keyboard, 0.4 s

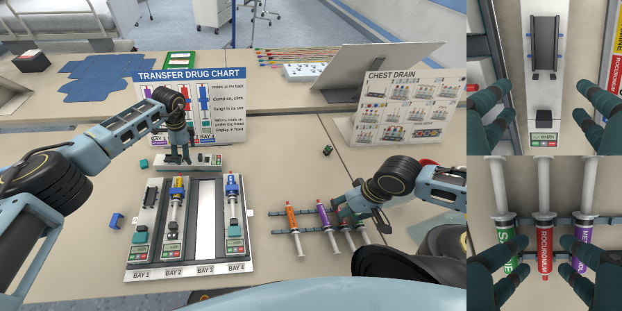R 348 552 202, 0 100 0, -100 0 -6, 32, tips 19 -24 131, 19 24 131, -19 24 131, -19 -24 131. L -174 521 416, 0 100 0, 1 0 100, 69, tips 19 42 131, 19 -43 131, -19 -42 131, -19 42 131. Base. Camera 611, 0 79 61, 100 0 0

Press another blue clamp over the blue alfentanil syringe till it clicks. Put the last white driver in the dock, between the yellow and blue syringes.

R> f23 s1 L> a1 f36 j1
